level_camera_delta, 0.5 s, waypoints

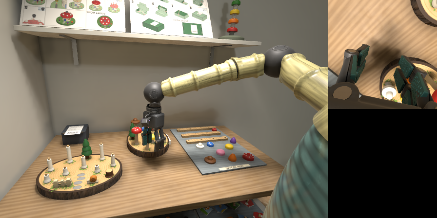R -35 370 685, -1 100 0, -75 0 67, 64. Base. Camera 480, 1 29 96, 100 -4 0

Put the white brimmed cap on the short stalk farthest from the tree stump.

R663518600500465499500 B500500500
